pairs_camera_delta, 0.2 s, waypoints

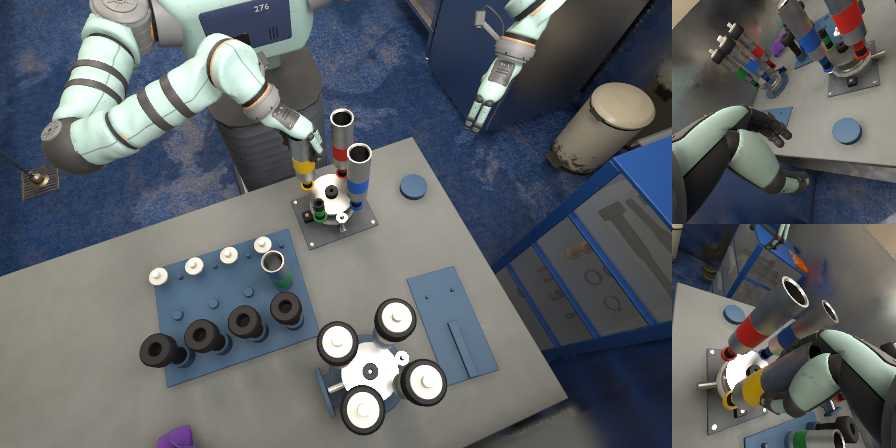R -64 -139 702, 4 43 90, 91 37 -21, 34, tips 13 16 104, 20 61 105, 5 62 104. L 276 -212 728, 2 42 91, 42 -82 38, 43, tips 13 -11 104, 20 -67 105, 5 -67 105. Base. Camera 1578, -2 -42 -91

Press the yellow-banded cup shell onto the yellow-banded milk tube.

R: position x=+0 y=+2 z=+0 rotation rx=+0.5 ry=-0.8 rz=+0.2 grip=-13 thumb thumb_x=+0 thumb_y=-1 thumb_z=+0 index index_x=+0 index_y=+1 index_z=+0 middle middle_x=+0 middle_y=+1 middle_z=+0 | L: position x=+1 y=+1 z=-1 grip=+1 thumb thumb_x=+0 thumb_y=+0 thumb_z=+0 index index_x=+0 index_y=+0 index_z=+0 middle middle_x=+0 middle_y=+0 middle_z=+0 | base forward=+0 left=+0 turn_left=+0.0
